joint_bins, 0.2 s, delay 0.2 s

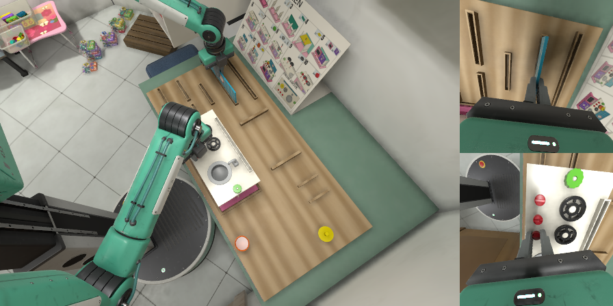R joints -6 3 -32 108 -1 -101 110, 356 -65 947, 0 0 -100, 98 19 0, 16. L joints 53 25 -92 64 65 -60 -48, 602 187 880, 1 0 -100, 100 -8 1, 4. Torso joints 941. Base. Camera 321 -348 1620, 16 32 -93, 81 -58 -6

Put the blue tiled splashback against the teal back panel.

128 129 127 132 128 124 129 0 128 129 128 129 127 128 129 0 128 128 128 128
